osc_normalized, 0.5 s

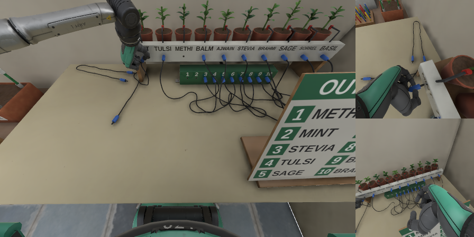R 365 -289 425, 21 61 -76, 83 -52 -20, 14, tips 17 26 106, 17 68 108, 6 43 74, -10 41 66, -22 39 60. L 654 140 127, 48 -43 -77, 0 -88 48, 2, tips 18 -34 106, 18 -57 108, 6 -45 63, -10 -43 56, -22 -42 51. Base. Head 0 43. Camera 171 0 409, 57 0 -82, 0 -100 0

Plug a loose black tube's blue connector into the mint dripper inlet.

[0.000, 0.000, 0.000, 0.000, 0.000, 0.000, 0.70, 0.000, 0.000, 0.000, 0.000, 0.000, 0.000, 0.000, 0.000, 0.000, 0.000, 0.000, 0.000, 0.000, 0.000, 0.000, 0.034, -0.007, 0.002, 0.000, 0.000, 0.000, 0.99, -0.005, -0.005, -0.006, 0.000, 0.000, 0.000, 0.000, 0.000, 0.000, 0.000, 0.000, 0.000, 0.000, 0.000, 0.000, 0.000, 0.000, 0.000, 0.000, 0.000]
